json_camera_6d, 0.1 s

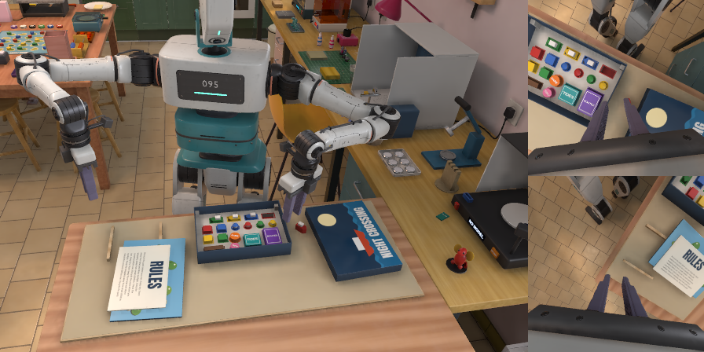R -485 44 1185, -5 79 61, 56 53 -64, 28. L 82 111 1250, -13 74 66, 71 -40 58, 36. Base. Camera 931, 5 -79 -61
{"right": {"position": [-0.485, 0.044, 1.185], "rotation": [0.830, -0.308, 0.466, 0.556, 0.528, -0.642], "gripper": 0.028}, "left": {"position": [0.082, 0.111, 1.250], "rotation": [-0.697, -0.542, 0.470, 0.706, -0.403, 0.583], "gripper": 0.036}, "base": [0.000, 0.000, 0.000]}

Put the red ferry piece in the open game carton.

{"right": {"position": [-0.485, 0.044, 1.185], "rotation": [0.830, -0.307, 0.466, 0.556, 0.529, -0.641], "gripper": 0.028}, "left": {"position": [0.110, 0.117, 1.265], "rotation": [-0.738, -0.522, 0.428, 0.662, -0.433, 0.612], "gripper": 0.036}, "base": [0.000, 0.000, 0.000]}
